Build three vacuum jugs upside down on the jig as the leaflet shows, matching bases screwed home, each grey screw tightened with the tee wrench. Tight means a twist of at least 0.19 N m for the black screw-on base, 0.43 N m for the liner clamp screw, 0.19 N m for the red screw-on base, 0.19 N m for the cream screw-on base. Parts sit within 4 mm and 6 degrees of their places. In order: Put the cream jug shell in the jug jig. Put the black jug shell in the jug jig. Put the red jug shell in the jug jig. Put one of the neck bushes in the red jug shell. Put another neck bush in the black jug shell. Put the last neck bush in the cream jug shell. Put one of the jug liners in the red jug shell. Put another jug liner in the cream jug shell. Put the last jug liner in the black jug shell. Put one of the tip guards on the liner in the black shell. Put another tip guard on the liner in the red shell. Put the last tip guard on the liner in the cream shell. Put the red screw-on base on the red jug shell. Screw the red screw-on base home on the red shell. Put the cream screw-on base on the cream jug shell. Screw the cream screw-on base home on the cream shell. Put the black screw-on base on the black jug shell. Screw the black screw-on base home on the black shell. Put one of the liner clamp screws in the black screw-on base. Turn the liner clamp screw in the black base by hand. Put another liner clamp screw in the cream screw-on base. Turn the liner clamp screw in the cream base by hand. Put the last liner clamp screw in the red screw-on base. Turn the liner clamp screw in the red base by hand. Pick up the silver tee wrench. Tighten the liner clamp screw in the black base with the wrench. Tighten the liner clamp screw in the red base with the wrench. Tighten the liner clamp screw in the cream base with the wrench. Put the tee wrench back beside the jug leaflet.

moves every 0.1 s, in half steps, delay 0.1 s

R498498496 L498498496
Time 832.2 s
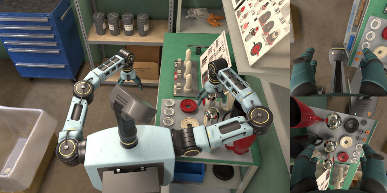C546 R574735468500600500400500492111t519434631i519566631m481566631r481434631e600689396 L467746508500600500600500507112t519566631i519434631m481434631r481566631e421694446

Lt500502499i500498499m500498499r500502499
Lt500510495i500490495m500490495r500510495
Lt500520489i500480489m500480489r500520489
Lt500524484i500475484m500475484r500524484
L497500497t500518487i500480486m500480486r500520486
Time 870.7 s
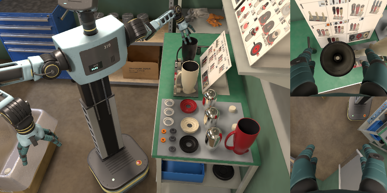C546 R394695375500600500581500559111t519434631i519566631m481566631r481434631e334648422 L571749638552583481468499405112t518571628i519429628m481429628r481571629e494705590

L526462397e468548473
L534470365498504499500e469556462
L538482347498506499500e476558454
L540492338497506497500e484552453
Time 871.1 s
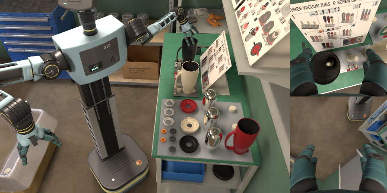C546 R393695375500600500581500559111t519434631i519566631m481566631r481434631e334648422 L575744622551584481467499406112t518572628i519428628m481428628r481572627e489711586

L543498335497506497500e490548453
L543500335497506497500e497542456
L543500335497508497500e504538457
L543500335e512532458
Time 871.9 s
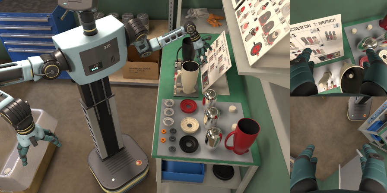C546 R394695375500600500581500559111t519434631i519566631m481566631r481434631e334648422 L589744570552583478462500408112t518572628i519428628m481428628r481572627e489724572

L543500338497506497500e546516460
L543500338497506497500e551512457
L541500337498506499500e557510453
L540498338500506497500e560506449
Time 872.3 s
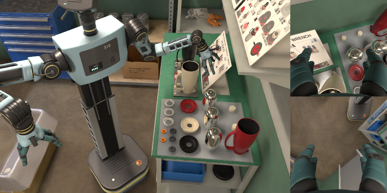C546 R394695375500600500581500559111t519434631i519566631m481566631r481434631e334648422 L596745543552582476459499409112t518572628i519428628m481428628r481572627e495727565

L540498338500506497500e565500450
L542498340498506496500e573486465
L542498340497506497500e583470478
L542500340497506497500e592456485
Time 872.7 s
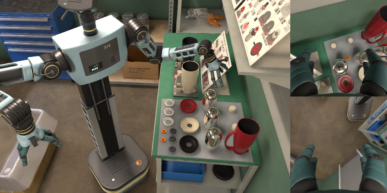C546 R394695375500600500581500559111t519434631i519566631m481566631r481434631e334648422 L603745517552582475457500410112t518572628i519428628m481428628r481572627e506727558

L540500341497506497500e599448478
L539502343498506499500e600444461
L541500344500506497500e592446439
L541500344500506497500e586446418
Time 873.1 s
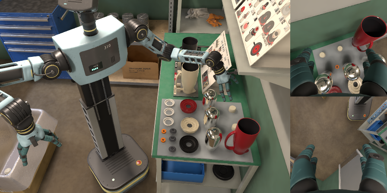C546 R394695375500600500581500559111t519434631i519566631m481566631r481434631e334648422 L609745490552581473454500411112t518572628i519428628m481428628r481572627e522720554

L542500345498506496500e576444402
L541502347e565442387
L541506350497506497500e550442373
L535516363e536440374
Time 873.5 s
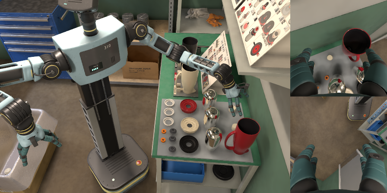C546 R394695375500600500581500559111t519434631i519566631m481566631r481434631e334648422 L616746464552581472452500412112t518572628i519428628m481428628r481572627e535711538

L531524383e521444380
L523524415498504496500e511452405
L516520446e503464430
L509510474e500478459
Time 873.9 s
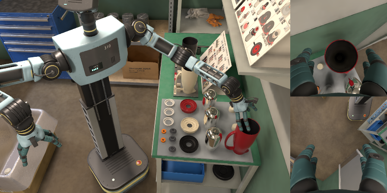C546 R394695374500600500581500559111t519434631i519566631m481566631r481434631e334649422 L621750445551581470450500414112t518572628i519428628m481428628r481572627e539702519

Le499488479
hold
hold
L499500502
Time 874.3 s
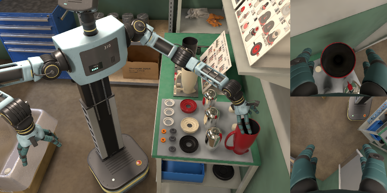C546 R394695375500600500581500559111t519434631i519566631m481566631r481434631e334649422 L622751443552580470449500414112t518572628i519428628m481428628r481572627e539700514

hold
hold
L497512503500498500500
L499528504500496500500
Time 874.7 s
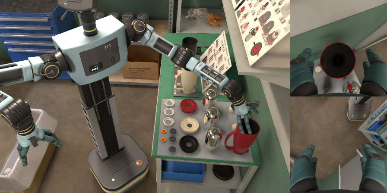C546 R394695374500600501581500559111t519434631i519566631m481566631r481434631e334648422 L622751443552580470449500414112t518572628i519428628m481428628r481572627e539700514

L499546504
L497556503500496500500
L497552503
L497542503t500494503i500506503m500507503r500495503
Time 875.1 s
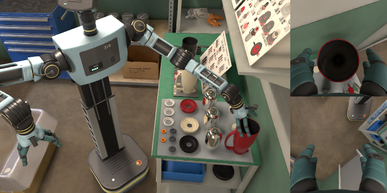C546 R394695375500600500581500559111t519434631i519566631m481566631r481434631e334648422 L622759443552580471451500413112t518572628i519428628m481428628r481572627e538700511

L497526503t500488503i500512503m500513503r500489503
L497514503500502500500t500488503i500512503r500489503
L497504503500504500500t500491501i500512501m500511501r500490502
Lt500498501i500501501m500500501r500493501
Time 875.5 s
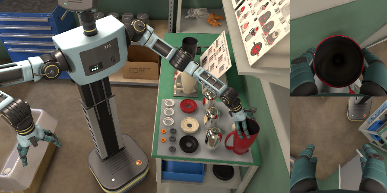C546 R394695374500600500581500559111t519434631i519566631m481566631r481434631e334648422 L622763443552580471451500413107t518561631i519438631m481438631r481563630e537700508

Lt500498501i500502501m500503501r500498501
Lt500487503i500519504m500520504r500482504
Lt500475503i500539503m500540502r500465503
Lt500467501i500551498m500551498r500451499
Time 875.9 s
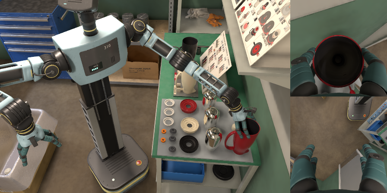C546 R394695375500600500581499559111t519434631i519566631m481566631r481434631e334648422 L622763443552580470450500414103t519559631i519440631m481440631r481559631e537700508

Lr500452498
Li500550498m500550497
Li500549498
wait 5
Le494506495
hold
Le489512491
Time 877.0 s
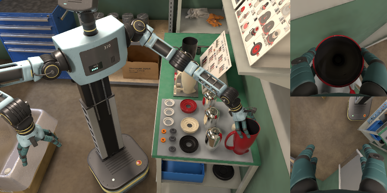C546 R394695375500600500581499559111t519434631i519566631m481566631r481434631e334648422 L622763443552580470450500414101t519558631i519440631m481441631r481558632e537700508

hold
hold
hold
hold
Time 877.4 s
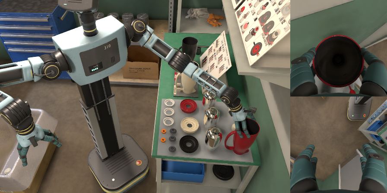C546 R394695375500600500581499559111t519434631i519566631m481566631r481434631e334649422 L622763443552580470450500414101t519558631i519440631m481441631r481558632e536702507

hold
L499482504
L499460504
L501426506e519492539
L499402514
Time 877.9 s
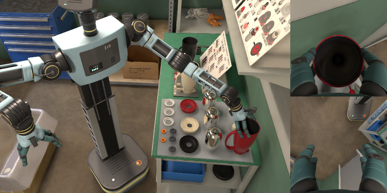C546 R394695374500600501581500559111t519434631i519566631m481566631r481434631e334649422 L622761443552580470450500414101t519558631i519440631m481441631r481558632e536702509

L498386540
L491382568
L472380591
L448382600
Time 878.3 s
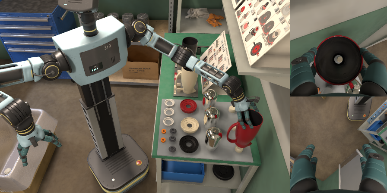C546 R394695374500600501581499559111t519434631i519566631m481566631r481434631e334649422 L622745448552580470450500413100t519557631i519441632m481441631r481558632e540701520

L418388593e504484633
L394396584e498476625
L379402574
L372406573t499469501i501549497m501549497r501454498
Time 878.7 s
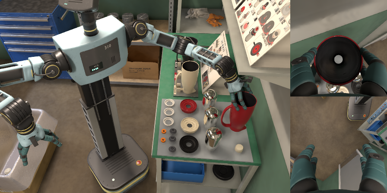C546 R394695375500600501581500559111t519434631i519566631m481566631r481434631e334649422 L611727462553579469450500413100t519557631i519441632m481441631r481558632e542699543

L373414582i501549497m501549497r501454498e486430618
L375426591i501549497m501549497r501454498e469456609
L390442609i501548498m501549497r501454498e442520589
L410458631502502501500i501548498m501549497r501454498
